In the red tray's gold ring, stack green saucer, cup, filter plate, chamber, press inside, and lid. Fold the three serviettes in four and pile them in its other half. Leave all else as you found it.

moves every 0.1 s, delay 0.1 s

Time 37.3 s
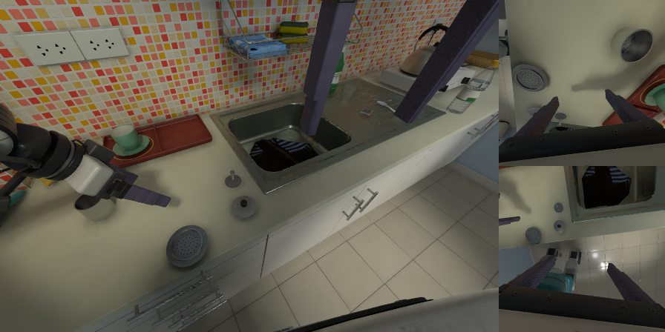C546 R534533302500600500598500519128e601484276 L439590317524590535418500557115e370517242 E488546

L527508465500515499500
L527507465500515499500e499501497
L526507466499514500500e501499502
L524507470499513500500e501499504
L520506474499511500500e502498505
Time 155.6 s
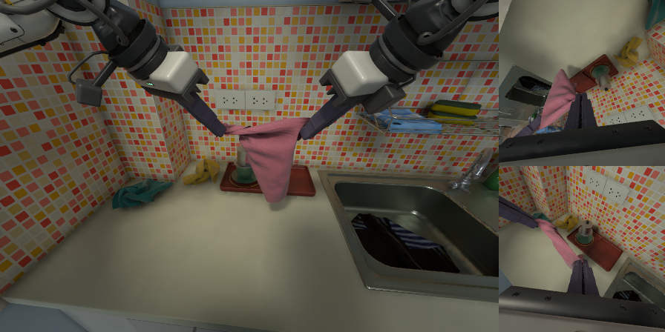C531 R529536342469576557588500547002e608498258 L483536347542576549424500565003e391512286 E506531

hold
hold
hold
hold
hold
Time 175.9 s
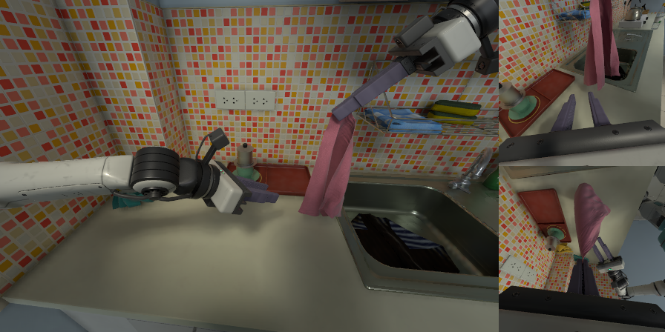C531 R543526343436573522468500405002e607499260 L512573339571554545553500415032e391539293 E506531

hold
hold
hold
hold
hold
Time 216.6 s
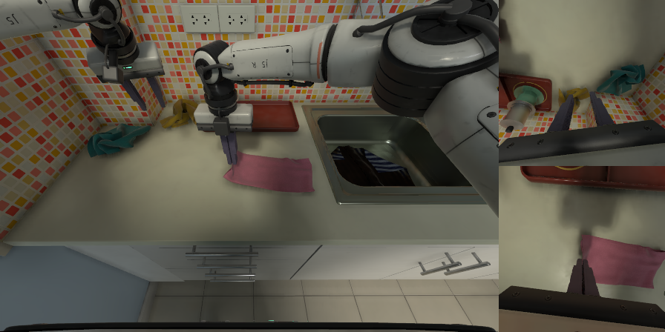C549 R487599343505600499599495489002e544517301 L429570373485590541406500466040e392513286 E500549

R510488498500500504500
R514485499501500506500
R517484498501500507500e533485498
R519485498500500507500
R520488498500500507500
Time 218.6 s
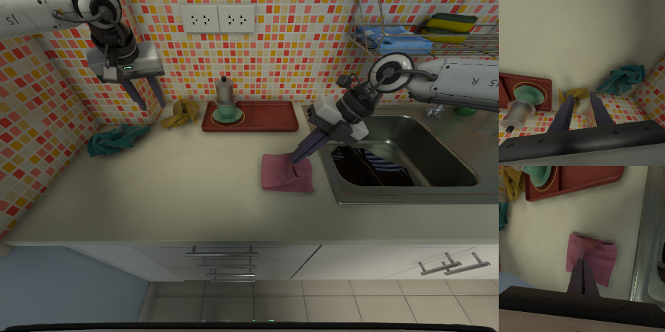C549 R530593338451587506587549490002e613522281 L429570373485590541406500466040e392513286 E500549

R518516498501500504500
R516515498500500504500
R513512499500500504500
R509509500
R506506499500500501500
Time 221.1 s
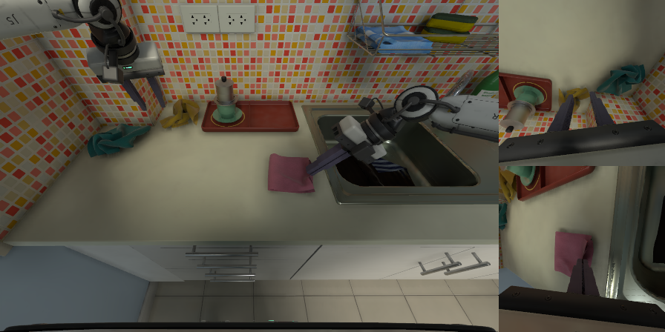C549 R543603336444583506582556490002e622532271 L429570373485590541406500466040e392513286 E500549

hold
hold
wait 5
R502499500
R503498500
R505496500e503496495
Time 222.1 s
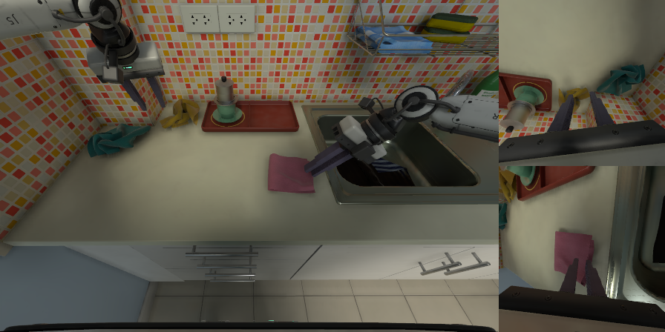C549 R543603336444583506582556490018e623532271 L429570373485590541406500466040e392513286 E500549

R507494499e503495495
R508491499500500499500
R507488500500500498512
R503486501499500496500
R498485501499500493500
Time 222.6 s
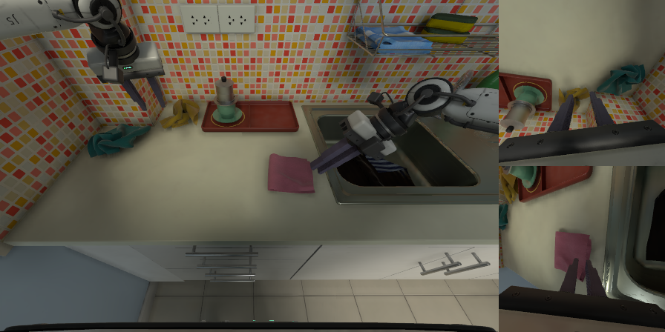C549 R547598336445583506583555490018e624529269 L429570373485590541406500466040e392513286 E500549

R493484501499500491500
R490485501499500490515
R486487502499500490500
R483490502499500490500
R482493502499500490500
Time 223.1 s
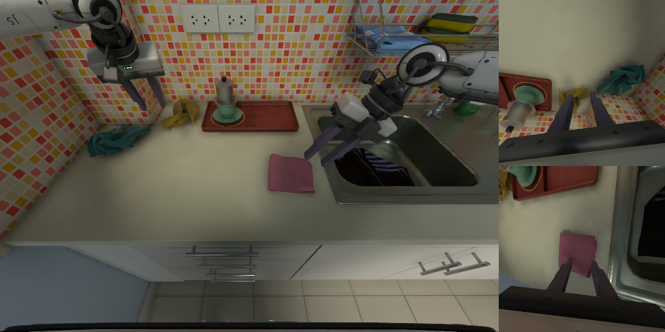C549 R543590336460591505591540489045e617522276 L429570373485590541406500466040e392513286 E500549

R481494502499500490500e473481520
R482495501499500491500
R485496501499500492500
R490497501499500494500
R493498501500499497500
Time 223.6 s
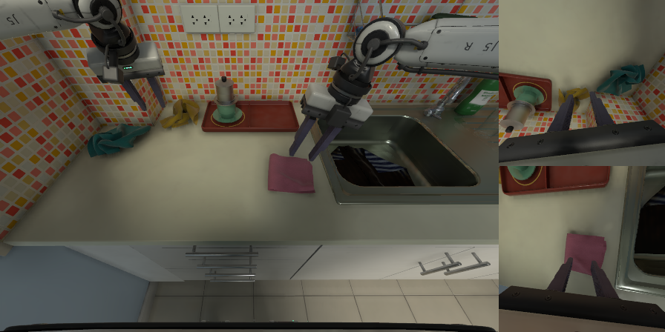C549 R533587337477597503597523488045e604513286 L429570373485590541406500466040e392513286 E500549

hold
R499500500500500500500
hold
hold
hold
R497502500500500499497
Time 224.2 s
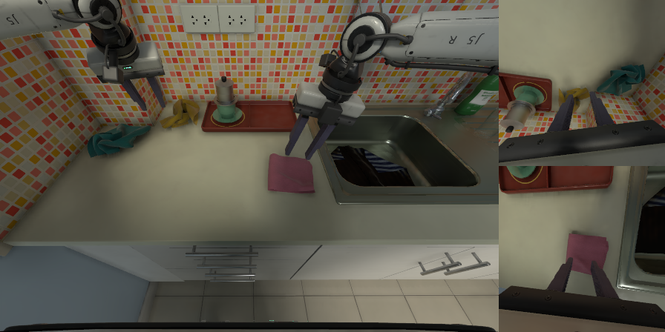C549 R531586337480598502597520489045e601512287 L429570373485590541406500466040e392513286 E500549

R494504500500500497500
R489508500500500495500
R485511501499500494500
R481513501499500493500
R479514501499500492500
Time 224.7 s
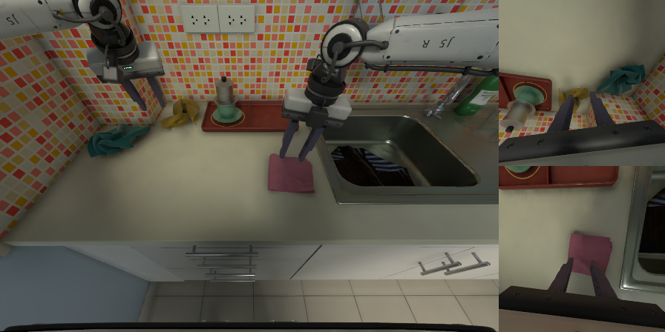C549 R527590338487599501598513489042e594511291 L429570373485590541406500466040e392513286 E500549

R480515500500500493500
R483516500500500494497
R489515500500500496500e479501507
R493515501500500498500
R497515501500500499500
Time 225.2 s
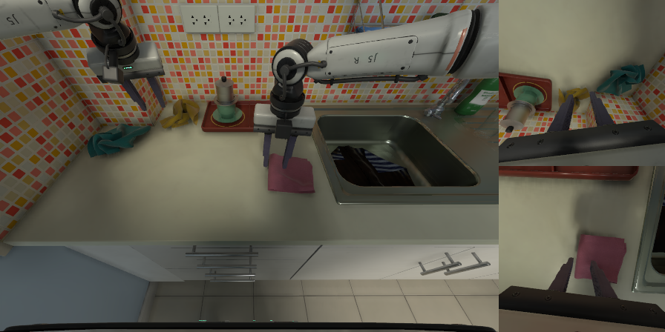C549 R517598338499600500599501489042e579512298 L429570373485590541406500466040e392513286 E500549

R500516500
R500514500
R499511500
R500508500
R500506500
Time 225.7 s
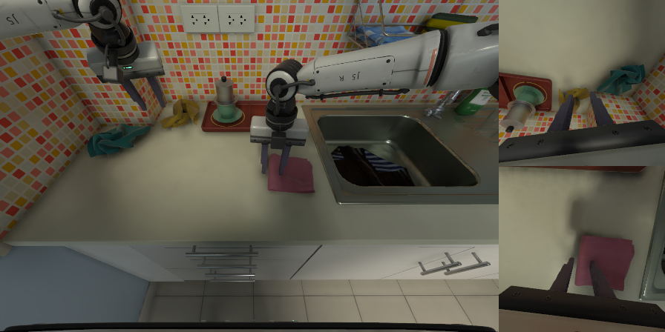C549 R516606338500600500599500489039e576515300 L429570373485590541406500466040e392513286 E500549

hold
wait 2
R500502500500500500497
hold
hold
R500501500500500501497
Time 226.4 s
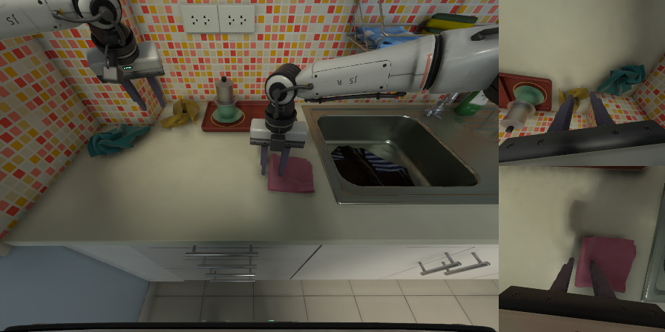C549 R516607338501600500599499489037e576516300 L429570373485590541406500466040e392513287 E500549

hold
R501502500500500500497
R503502499
R504502499500500500497
R505502500
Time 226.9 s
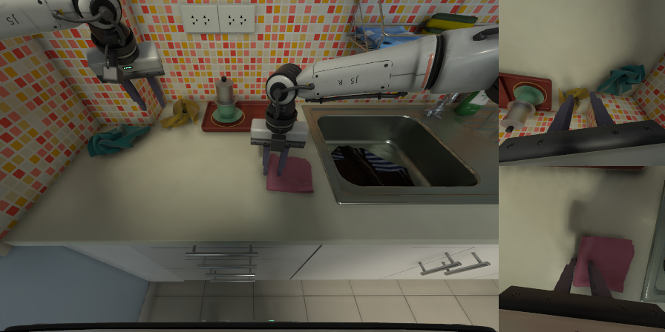C549 R517607338500600500599500488031e577516300 L429570373485590541406500466040e392513287 E500549

R506502500500500500497
R506502499
R506502499499500500497
R506502499
R505502499500500500497
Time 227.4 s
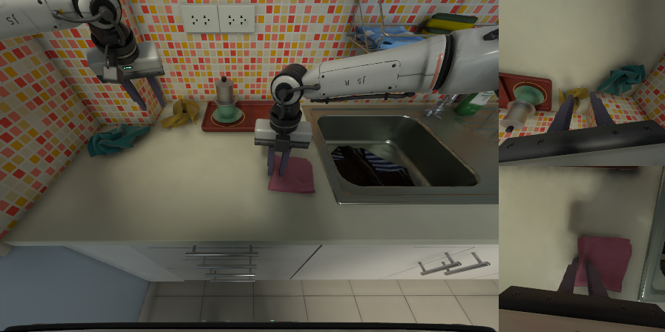C549 R519607338500600500599500488022e579516299 L429570373485590541406500466040e392513287 E500549

R504502500
R503502500500500500497
hold
R502502500500500500497
hold
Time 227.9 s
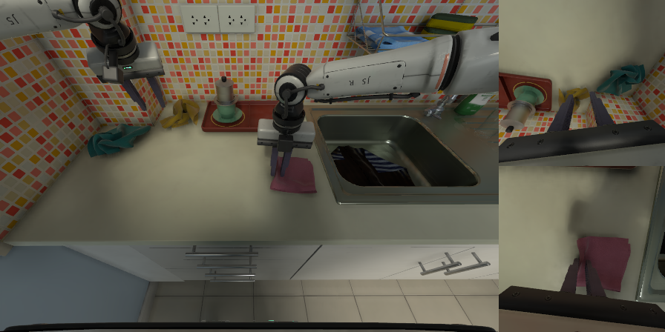C549 R520607338500600500599500489017e580516299 L429570373485590541406500466040e392513287 E500549

R501502499499500500497
hold
R500502500500500500497
hold
R501502499500500500497
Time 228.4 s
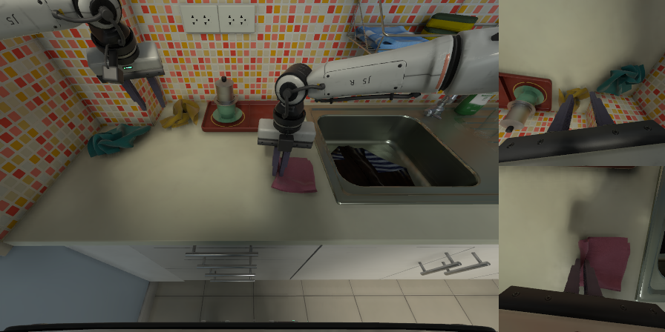C549 R520607338500600500599500488009e581516299 L429570373485590541406500466040e392513287 E500549

hold
R501501500499500499497
R502499500
R502495500500500500500
R502491501
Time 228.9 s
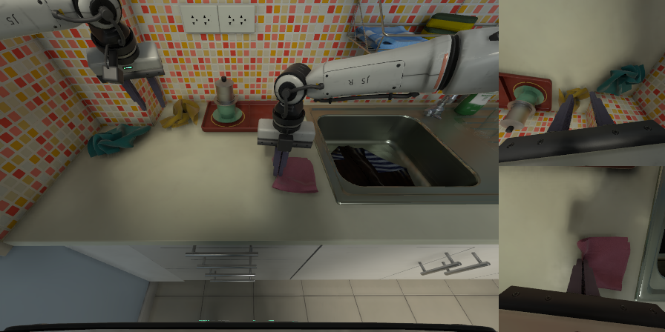C549 R521607338500600499599499488003e580516299 L429570373485590541406500466040e392513286 E500549

R503488501
R503487501500500500504
R503487501
R502488501
R502491500
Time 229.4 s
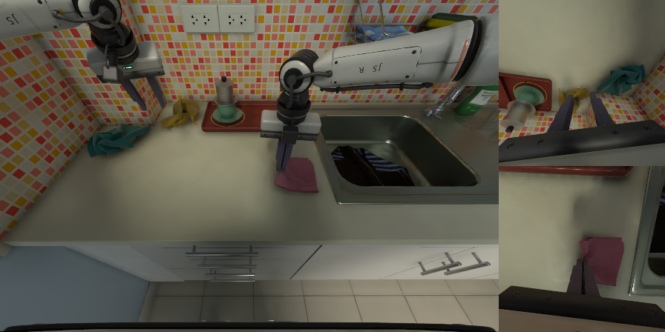C549 R522601338500600500599500489003e582513297 L429570373485590541406500466040e392513286 E500549

R502495500
R501497501
hold
hold
hold
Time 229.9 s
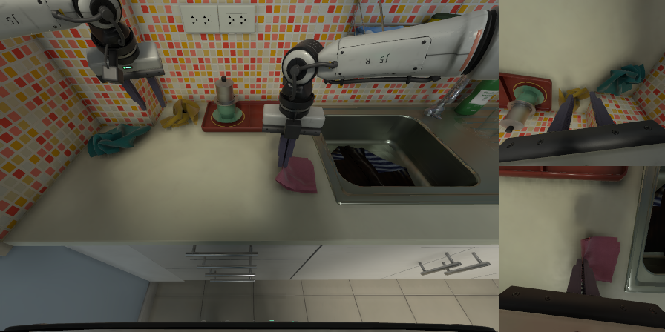C549 R523598338500600500599500488003e583512297 L429570373485590541406500466040e392513286 E500549

hold
R501497501500501500500
R502492502501502500500
R505484504502505500500e504488494
R507479505503507501500
R508475506504508501500
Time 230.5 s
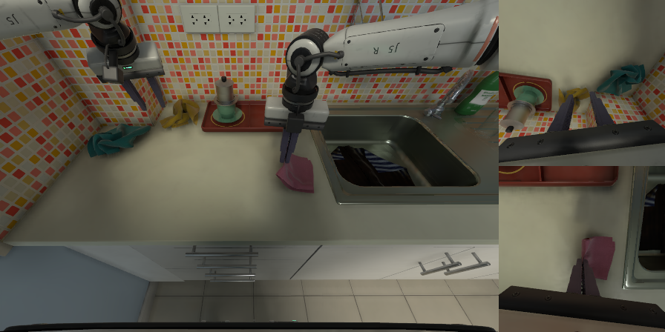C549 R524593340500600502599500483003e584509296 L429570373485590541406500466040e392513286 E500549

R508473508504510500500
R506475511504511501500
R504480513505511502500
R502487515506512503500
R499491517507512504500
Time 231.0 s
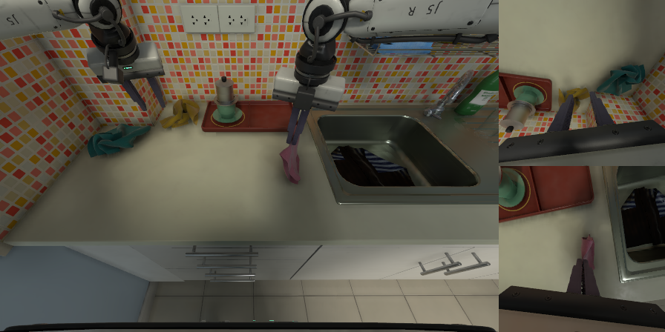C549 R528580345499599511593505464003e587503292 L429570373485590541406500466040e392513286 E500549

R498494518508512504500
R498495519508512504500
R498495518507512504500e497494498
R498494518507512504500
R498494518508513504500
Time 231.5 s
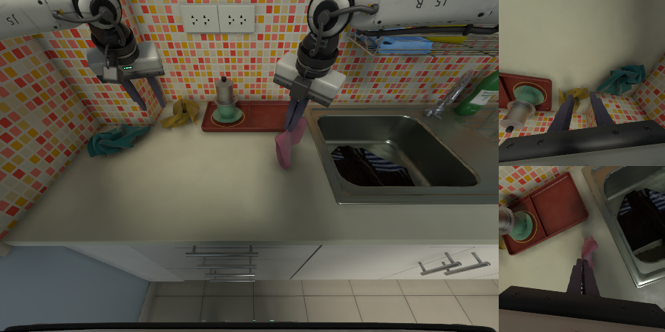C549 R527577355496597525582518445003e587501290 L429570373485590541406500466040e392513286 E500549

R498494518508513504500
R498494518507512504500
R498494518507512504500
R498495518508512504500
R499495518508512504500
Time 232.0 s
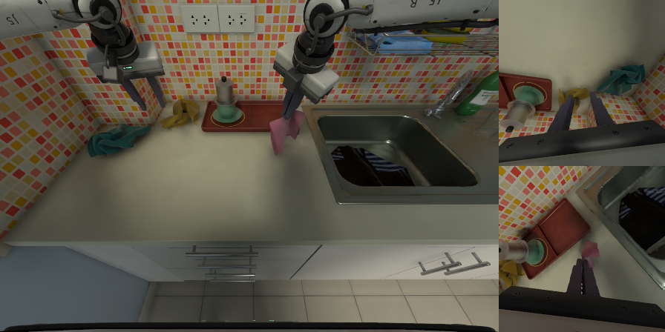C549 R526573365496592540564532431003e585499290 L429570373485590541406500466040e392513286 E500549

R499494518507512504500
R498494519507512505500
R498496521508511505500
R498498522509510506500
R498499523509509507500
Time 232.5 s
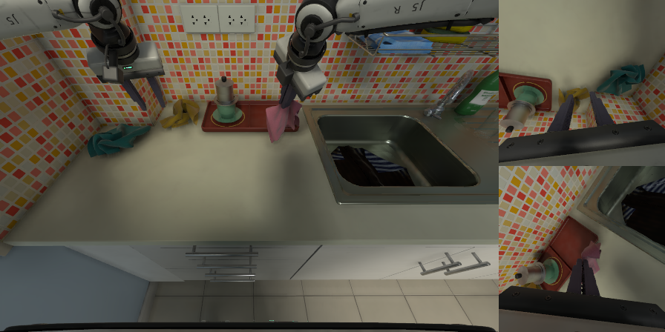C549 R525571376499585553545548424003e581498291 L429570373485590541406500466040e392513286 E500549

R498499525510509507500e493501503
R497499526510508507500e491502504
R497499526510508508500e492505505
R498500527510508508500
R498500527510508508500e495513508
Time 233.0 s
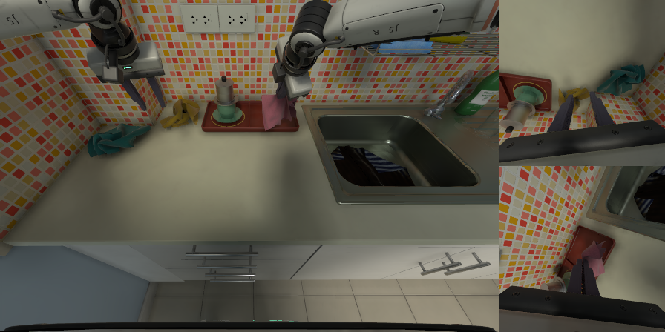C549 R524570390498574568524566429003e577500293 L429570373485590541406500466040e392513286 E500549

R497500526510508508500e496517510
R498500526510508507500e494516509
R499499523509507506500
R498499519508506506500
R499500514506504504500
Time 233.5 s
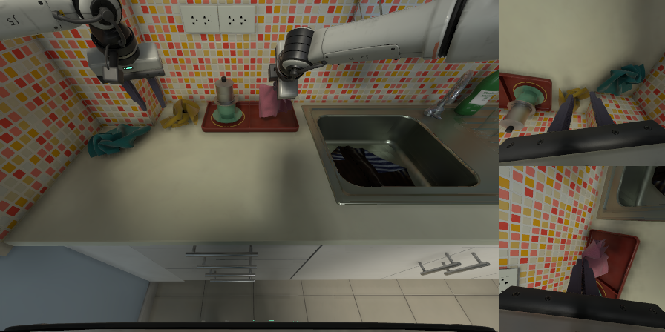C549 R523570404500560580505580440003e573508298 L429571373485590541406500466040e392513286 E500549

R500500509504503503500
R500500504
hold
hold
hold
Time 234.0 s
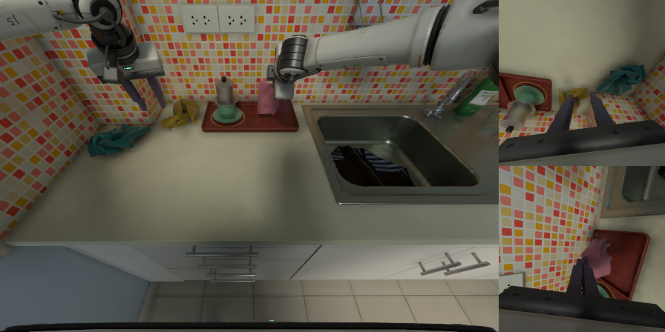C549 R523571408500556583499583444003e571511299 L429571373485590541406500466040e392513286 E500549

hold
hold
hold
hold
hold
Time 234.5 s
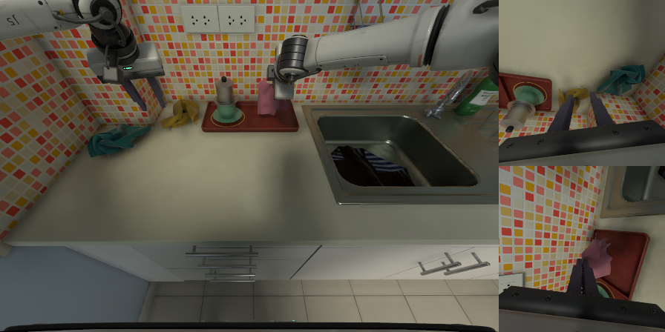C549 R523571407500557582499582443003e572511299 L429571373485590541406500466040e392513286 E500549

hold
hold
R500500504501500500500
R500500510502500500500
R499500517504500500500
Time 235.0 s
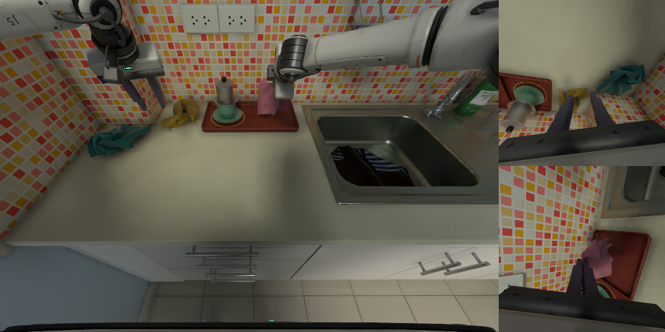C549 R523571409501556583499583444003e571511300 L429570373485590541406500466040e392513286 E500549

R499499523506500500500
R499500526507500500500
R500500528507500500500
R500501527507500500500e487525506
R500502523506500500500
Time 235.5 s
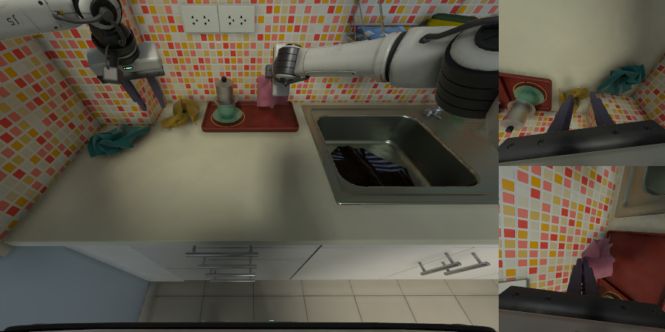C549 R523571422501547588500588453003e565519303 L429571373485590541406500466040e392513286 E500549

R500506516504500500500
R499509508
R500514499498500500500
R500517491496500500500
R500518486495500500500
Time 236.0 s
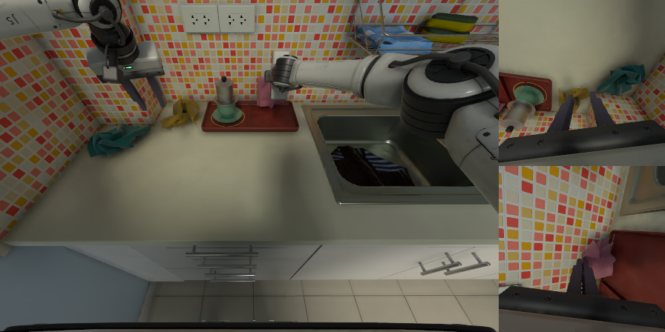C549 R522576427501545589500589455003e560528304 L429570373485590541406500466040e392513286 E500549

R500518484493500500500
R501518483492500500500
R500519482493500500500
R500519481493500500500
R500518480492500500500
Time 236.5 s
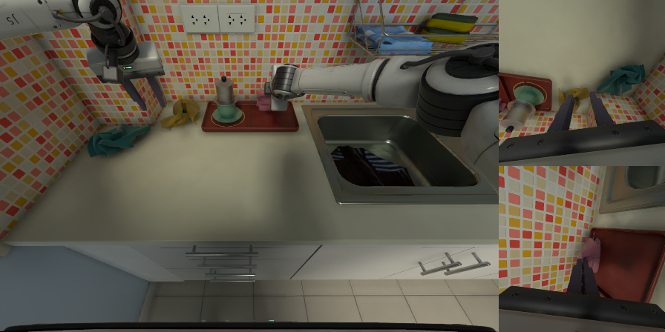C549 R522586418501555583500583445003e564527304 L429570373485590541406500466040e392513286 E500549

R500517480491500500500
R500517480491500500500
R500516480491500500500
R500515481492500500500
R500514482492500500500
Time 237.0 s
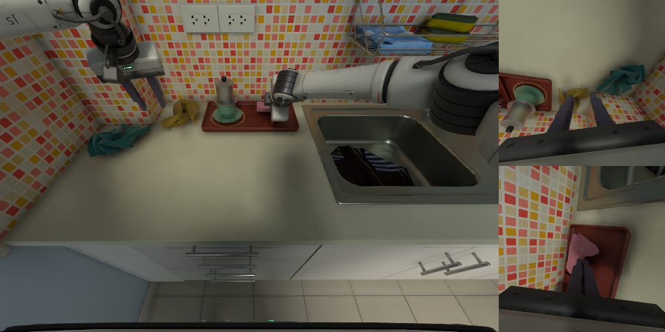C549 R522595407500568573500573432003e568526303 L429570373485590541406500466040e392513286 E500549

R500513484493500500500
R500510489494500500500
R500506493
R500503496498500500500
hold
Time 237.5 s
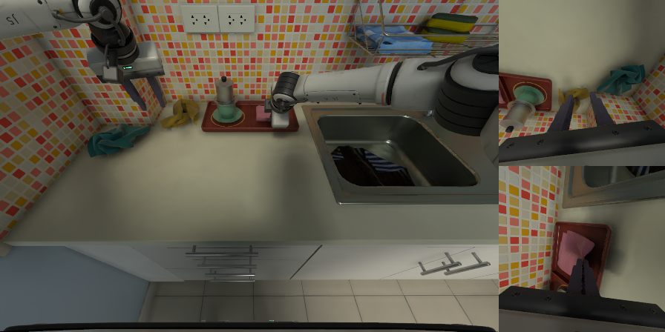C549 R522601400500575566500566425003e570526303 L429570373485590541406500466040e392513286 E500549

hold
hold
hold
R500500499498501500500
R500500497496501500500
R500499495494500500500
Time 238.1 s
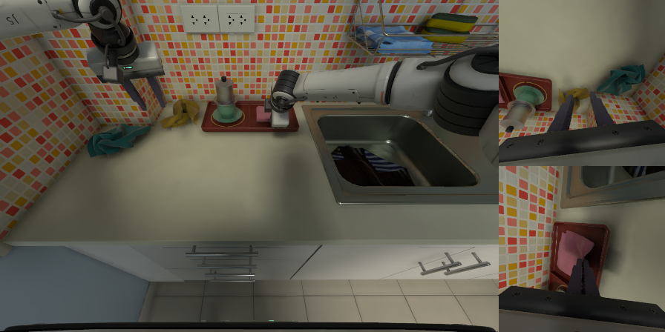C549 R522601400501577564499564423003e570526303 L429570373485590541406500466040e392513286 E500549

R501499493492500500500
R500499494493500500500
R499500496495500500500
R500500498497500500500
hold
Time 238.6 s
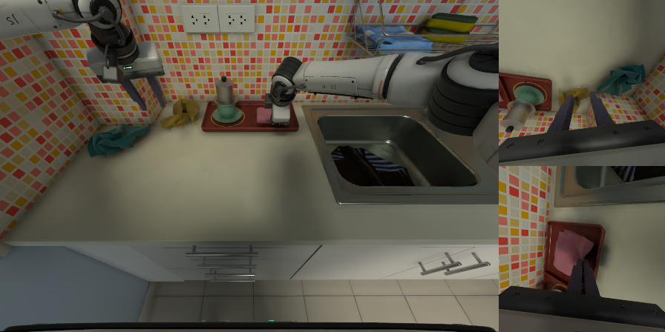C549 R522600397501584555499555416003e569526303 L429570373485590541406500466040e392513286 E500549

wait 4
R501500500
hold
hold
hold
R500500501500500500512
hold
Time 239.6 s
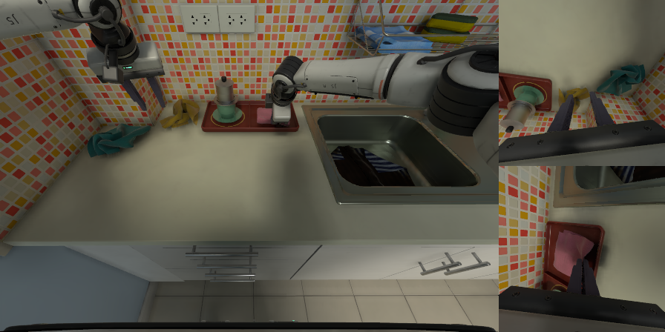C549 R523601397501584555500555416003e569526304 L429570373485590541406500466040e392513286 E500549

hold
hold
hold
hold
hold
hold
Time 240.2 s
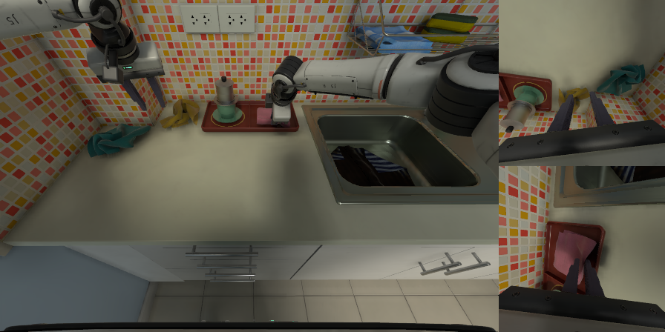C549 R523601397501584555500555416015e568526304 L429570373485590541406500466040e392513286 E500549

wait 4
R500498498
R500496497
R501492496
R500489493
R500486492
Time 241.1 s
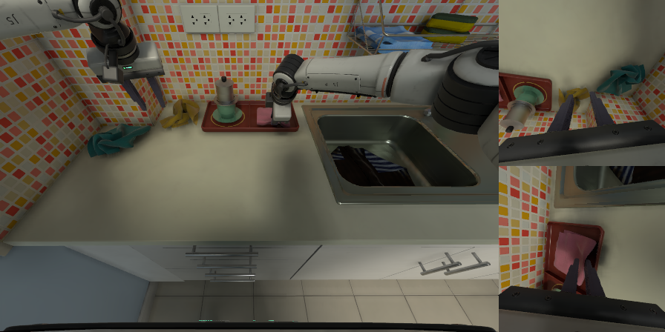C549 R523599396501584555500555416015e570525303 L429570373485590541406500466040e392513286 E500549

R500485491500500500510
R501482490499500500500
R501480488498500500500e506483495
R501480488
R501482489498500500500
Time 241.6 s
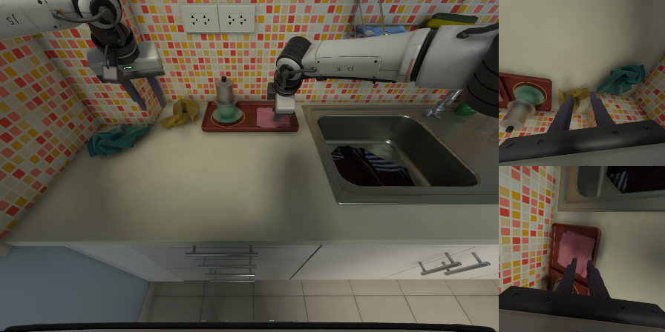C549 R523589390500584554500554416025e574517301 L429570373485590541406500466040e392513286 E500549

R500486492
R500491495
R500496497
hold
hold
